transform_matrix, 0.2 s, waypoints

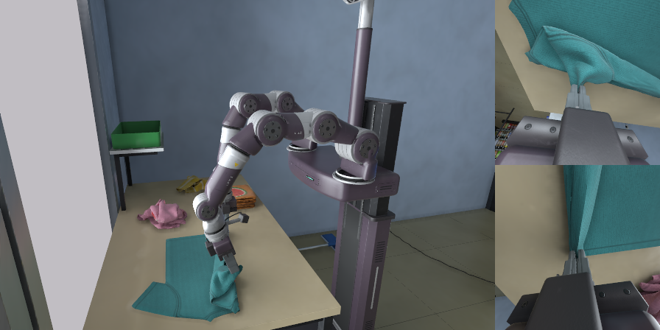R 434 -91 37, 0 0 -100, 100 -1 0, 5. L 470 217 70, -34 0 -94, -1 -100 0, 3. Base. Camera 644 975 639, -26 -92 -30, -96 28 0
right matrix: 0.012 1.000 -0.004 0.434 1.000 -0.013 -0.001 -0.091 -0.001 -0.004 -1.000 0.037; gripper: 0.005
left matrix: 0.942 -0.013 -0.336 0.470 -0.012 -1.000 0.005 0.217 -0.336 -0.001 -0.942 0.070; gripper: 0.003
base: 0.000 0.000 0.000

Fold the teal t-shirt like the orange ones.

right matrix: 0.013 1.000 -0.003 0.428 1.000 -0.013 -0.001 -0.091 -0.001 -0.003 -1.000 0.042; gripper: 0.007
left matrix: 0.961 -0.013 -0.277 0.449 -0.013 -1.000 0.003 0.218 -0.277 0.000 -0.961 0.084; gripper: 0.000
